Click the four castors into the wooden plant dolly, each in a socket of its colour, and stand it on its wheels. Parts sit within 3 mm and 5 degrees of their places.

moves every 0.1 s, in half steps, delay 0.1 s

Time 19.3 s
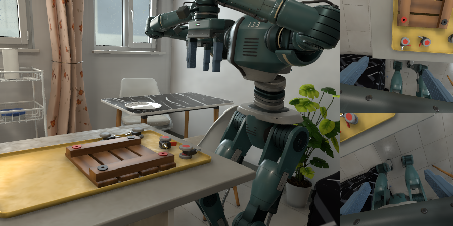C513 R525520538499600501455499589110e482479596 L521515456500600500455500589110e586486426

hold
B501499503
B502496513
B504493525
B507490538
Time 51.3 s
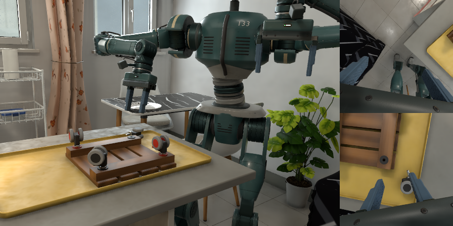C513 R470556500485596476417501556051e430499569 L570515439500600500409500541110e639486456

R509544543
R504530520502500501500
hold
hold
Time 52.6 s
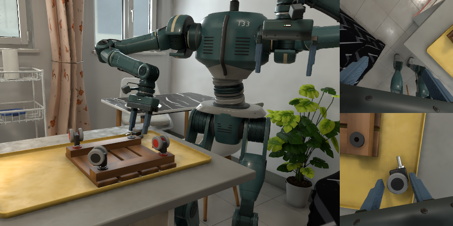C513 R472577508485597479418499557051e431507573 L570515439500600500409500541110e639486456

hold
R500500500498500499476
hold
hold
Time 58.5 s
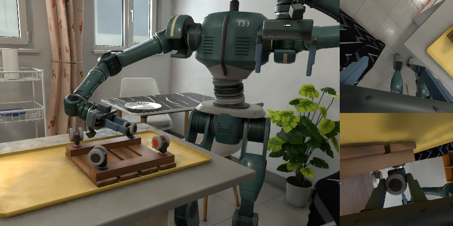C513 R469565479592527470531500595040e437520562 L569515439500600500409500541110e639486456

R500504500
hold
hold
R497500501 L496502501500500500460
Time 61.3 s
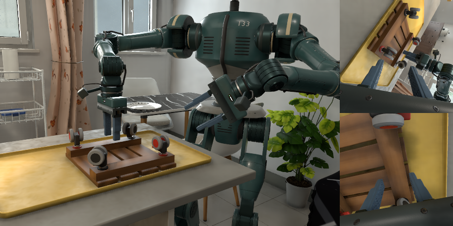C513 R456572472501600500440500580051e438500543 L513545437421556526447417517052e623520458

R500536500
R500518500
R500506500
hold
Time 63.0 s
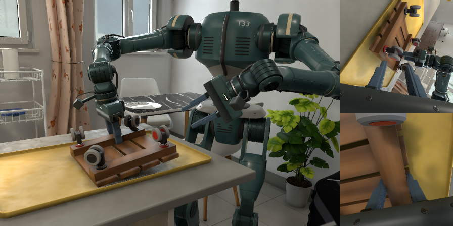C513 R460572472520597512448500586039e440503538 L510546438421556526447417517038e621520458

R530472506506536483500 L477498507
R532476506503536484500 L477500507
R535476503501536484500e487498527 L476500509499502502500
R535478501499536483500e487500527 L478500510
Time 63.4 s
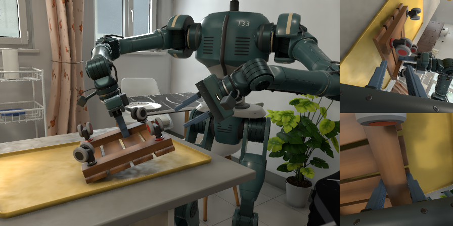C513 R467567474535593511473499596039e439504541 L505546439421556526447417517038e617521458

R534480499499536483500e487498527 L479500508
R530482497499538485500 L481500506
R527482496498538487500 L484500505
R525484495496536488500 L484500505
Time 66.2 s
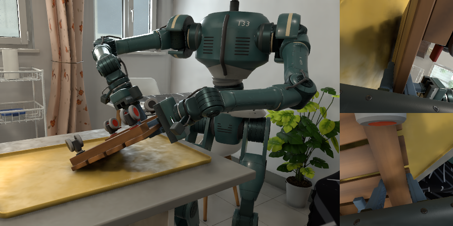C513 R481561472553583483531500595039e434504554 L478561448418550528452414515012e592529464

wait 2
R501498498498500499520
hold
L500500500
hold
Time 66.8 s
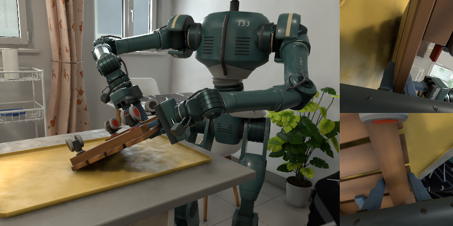C513 R481561472553583482531500595054e434504553 L479561448418549528453413516012e593529465

hold
R499502502
R492490504
R480468510
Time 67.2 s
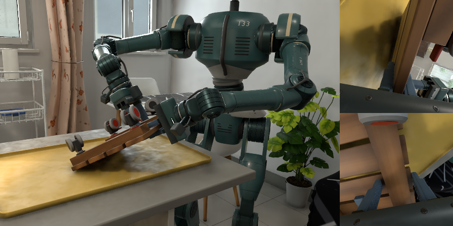C513 R480560472553583482531501595059e434504554 L478561448418550528453413516012e592529464

R468442519 L500486500499500497500
R461420529 L500464500497500495500
R458408537495504509500 L502436501502496488500
R462404544489512522500 L503408503508490482500
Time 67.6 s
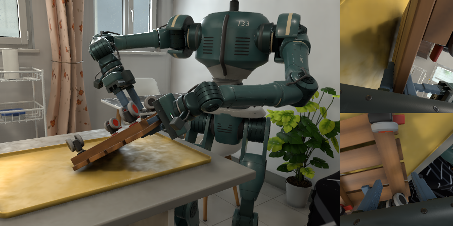C513 R473547477552583481532502595059e432500559 L479558448421555527447417517012e593526463

R469408551486516529500 L506402506520482477500
R476410555485516533500 L506414508538468475500
R484422554489514528500 L503434509548458476500
R491438546492508516500 L503446509551454479500
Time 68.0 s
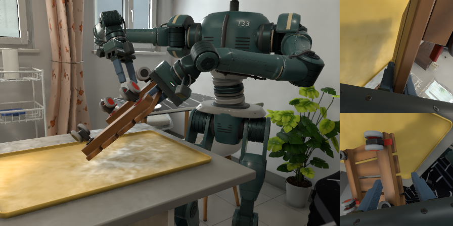C513 R467527488530590467540520589059e429490575 L480540449430567524430430489012e592512457

R498462531496504507500 L503452509552454481500
R499484515 L503456509554454484500
L501462509553452486500
L502468507551452485500
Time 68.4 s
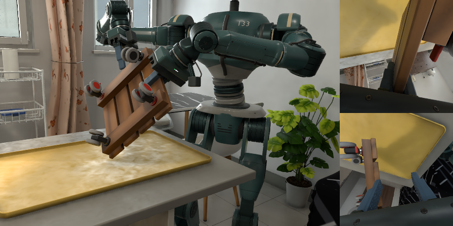C513 R466520494524590463542525587059e429488583 L480530451432569526436461434012e591504455

R502500501 L504474508551454485500
L503482509552454488500
L501490509554454490500
L501496509556454491500
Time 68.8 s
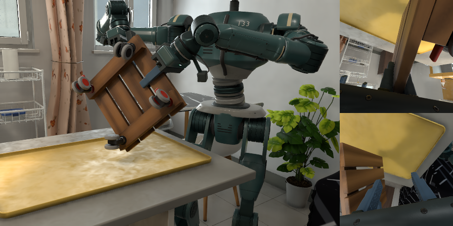C513 R466520494524590463542524588059e429488583 L481527453431567527459495409012e592502454

L501500509557456493500
L501502509559458499500e523522499
L501504509561462499500
L502508507563464500500
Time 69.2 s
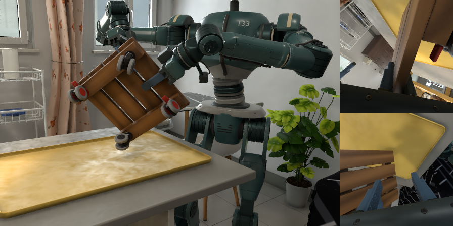C513 R466520494524590463542524588059e429488583 L481528455425558531492539408012e595505454

L501512511563466500500
L501518511564468498500
L501522511566472499500
L501528511569476502500
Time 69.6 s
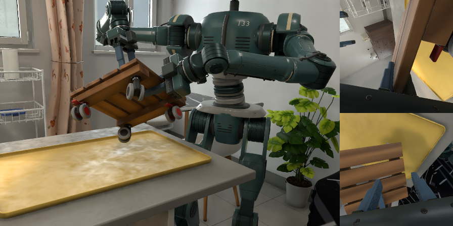C513 R466520494524590464542524588059e429488583 L480532457417544536515578439012e599513456

L501538509567482507500
L503550511566488516500
L501562511554492520500
L502576507532496523500
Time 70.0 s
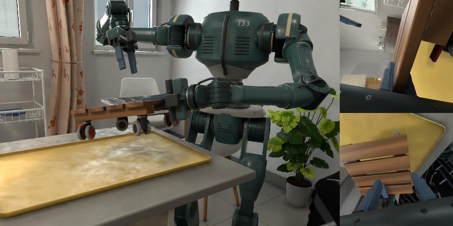C513 R466520494524590464542524588059e429488583 L481543459411518541514598487012e601528462

L501574504514498521500
L501562504
L499540502
L499526502
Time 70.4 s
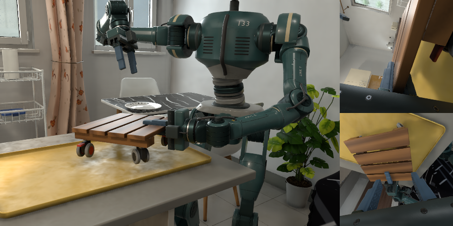C513 R466520494524590464542524588059e429488583 L481559460409506541505600497012e596541473

L500510500
hold
L499502504
hold
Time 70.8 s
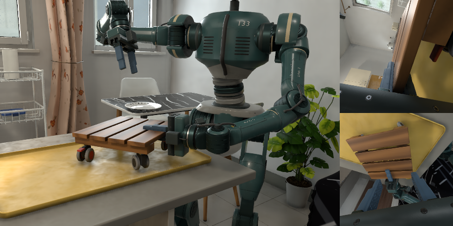C513 R466520494524590463542524588059e429488583 L481561459409504542504600498012e594542474

hold
L500496500499500502500
hold
hold
hold
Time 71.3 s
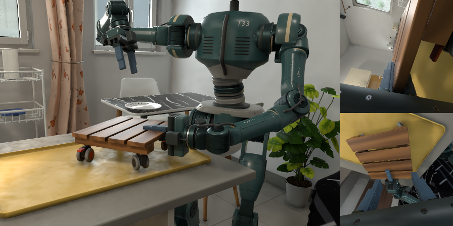C513 R466520494524590464542524588059e429488583 L481561459409504542504600499012e594542475

L499500502500500500532
hold
hold
R500500500
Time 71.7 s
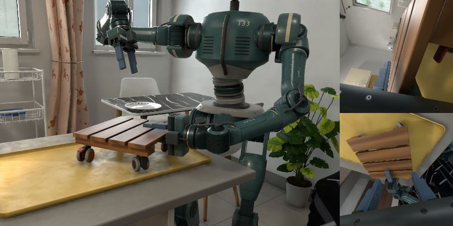C513 R466520494524590463542524588059e429488583 L481561459409504542504600499029e594542474

L500502500
hold
L509502497
L527504490498500499500
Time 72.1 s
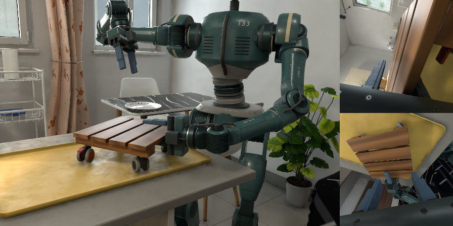C513 R466520494524590463542524588059e429488583 L481561460409504542504600499044e594542475

L548504482
L568502472
L579496465
L582484462
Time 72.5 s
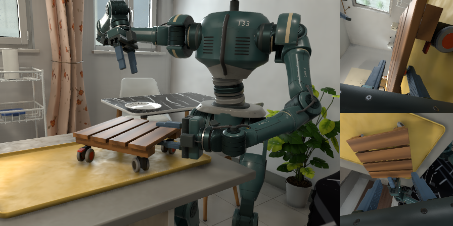C513 R466520494524590463542524588059e429488583 L493561455409505541504600498044e603543473

L572468467
L554444478
L534428486
L517434493
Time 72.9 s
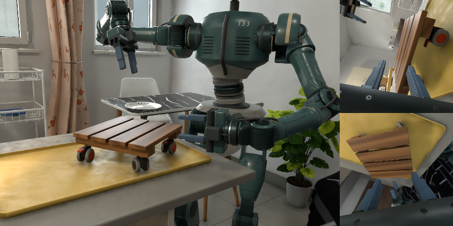C513 R466520494524590463542524588059e429488583 L507552448409505541504600498044e616540470

L505454497
L500478500
hold
hold
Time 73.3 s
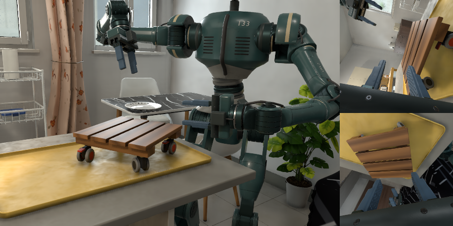C513 R466520494524590463542524588059e429488583 L508544447409505541504600498044e620536468

hold
hold
hold
hold
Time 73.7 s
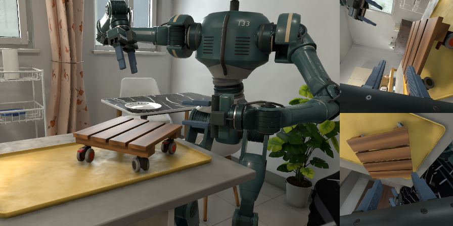C513 R466520494524590463542525588059e429488583 L508544447409504541504600498044e620536468

hold
hold
hold
hold
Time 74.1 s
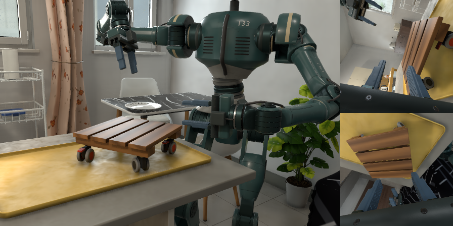C513 R466520494524590463542525588059e429488583 L508544447409504541504600498044e620537468

done
